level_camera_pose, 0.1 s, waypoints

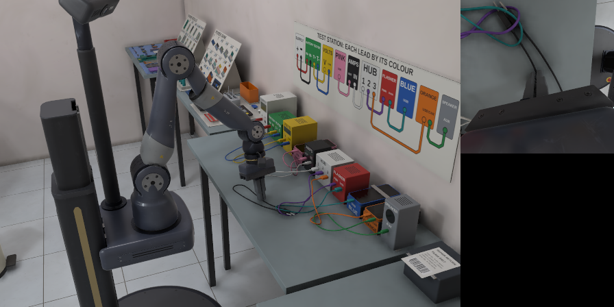R 67 824 1330, 12 97 -21, -87 0 -50, 2. Base. Camera 1638, -2 45 89, 100 4 0
R517706582512597479413500450002 B500500500

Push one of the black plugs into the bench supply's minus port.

R517707583513597479413501450000
